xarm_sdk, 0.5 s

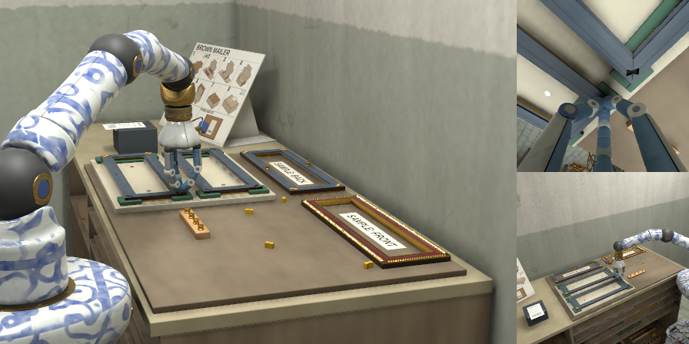R 414 511 57, 0 1 -100, 19 -98 -1, 0, tips 0 -6 146, 7 4 147, -4 5 146. Base. Camera 47 -1295 554, 28 93 -25, 96 -29 0
arm.set_servo_cartesian([414.2, 510.9, 57.3, -179.2, -0.3, 11.1])
arm.set_gripper_position(0)
arm.move_thumb(0.0, -5.7, 146.1)
arm.move_index(7.3, 3.8, 146.8)
arm.move_middle(-3.8, 4.6, 145.8)
base.move(0.0, 0.0, 0.0)

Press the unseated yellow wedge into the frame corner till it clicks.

arm.set_servo_cartesian([421.6, 497.8, 68.0, -179.9, 0.1, 10.6])
arm.set_gripper_position(97)
arm.move_thumb(0.0, -15.9, 146.3)
arm.move_index(13.5, 7.7, 145.9)
arm.move_middle(-14.0, 8.3, 146.2)
base.move(0.1, 0.1, 0.0)
